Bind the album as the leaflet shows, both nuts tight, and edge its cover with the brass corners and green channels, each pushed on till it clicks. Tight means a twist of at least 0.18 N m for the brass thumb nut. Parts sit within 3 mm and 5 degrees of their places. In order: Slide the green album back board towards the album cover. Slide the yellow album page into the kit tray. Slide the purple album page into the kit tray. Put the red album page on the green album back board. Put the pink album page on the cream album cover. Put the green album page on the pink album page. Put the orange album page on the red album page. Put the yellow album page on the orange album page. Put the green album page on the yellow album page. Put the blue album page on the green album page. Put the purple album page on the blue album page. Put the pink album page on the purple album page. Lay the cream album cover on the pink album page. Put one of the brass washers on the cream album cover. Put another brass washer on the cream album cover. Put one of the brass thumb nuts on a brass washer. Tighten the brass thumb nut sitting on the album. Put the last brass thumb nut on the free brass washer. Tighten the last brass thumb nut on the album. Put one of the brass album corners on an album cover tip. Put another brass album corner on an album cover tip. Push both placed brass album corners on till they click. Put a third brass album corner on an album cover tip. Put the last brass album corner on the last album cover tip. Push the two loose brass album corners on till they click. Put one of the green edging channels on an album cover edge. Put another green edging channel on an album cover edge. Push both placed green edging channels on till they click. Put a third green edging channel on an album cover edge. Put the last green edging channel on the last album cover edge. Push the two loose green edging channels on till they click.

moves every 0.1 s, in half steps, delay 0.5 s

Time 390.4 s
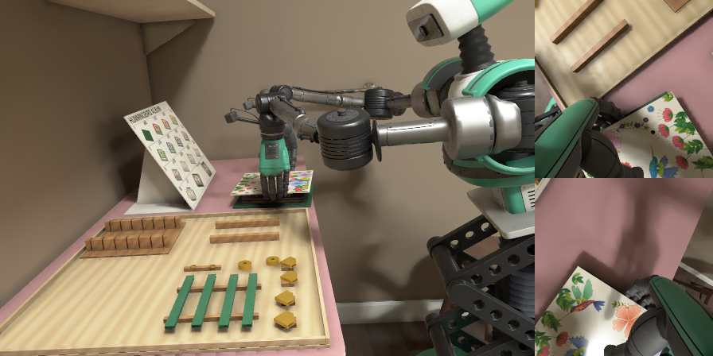C515 R502577575485577438513564576070t515504624i521590625m504589625r487590622l473590609e587539608 L497579540500576565505435576070t515496624i521410626m504411626r487410621l472408608e534535451

hold
R503500499 L502500501i500500501
R500502500 L502502501
hold
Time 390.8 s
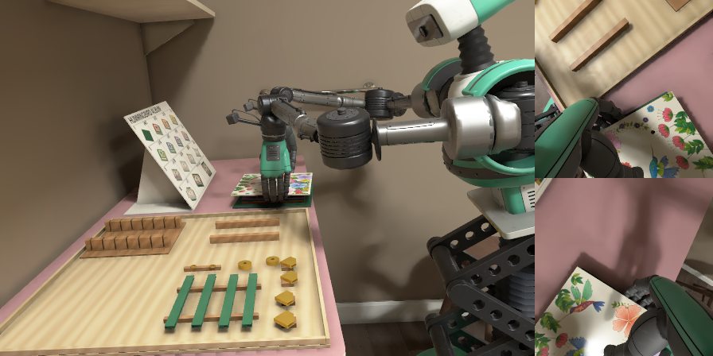C515 R501578575485577438512564576070t515504624i521589625m504589625r487590622l473590609e588540609 L497580540499576565505435576070t515496624i521411625m504411626r487410621l472408608e534535451

R500502500 L500502500i501501500
R501502498i500499499
R501502498 L500502500
R501502498 L500502500
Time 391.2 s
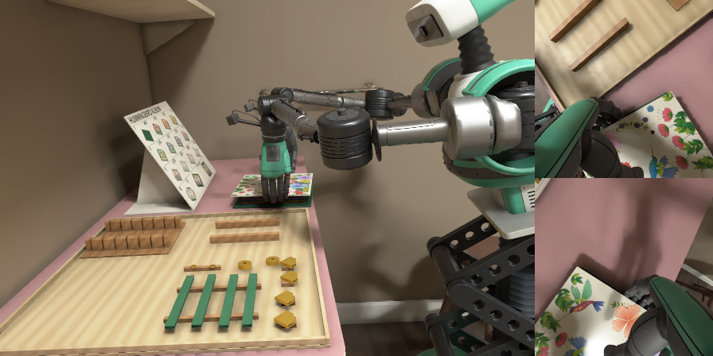C515 R502579575485577438512564576070t515504624i521589626m504589625r487590622l473590609e588540609 L498581540499576565505435576070t515496624i521410625m504411626r487410621l472408608e534535451

R500506500i499500500 L500506500
R500510500 L500510500
Li499500500
hold
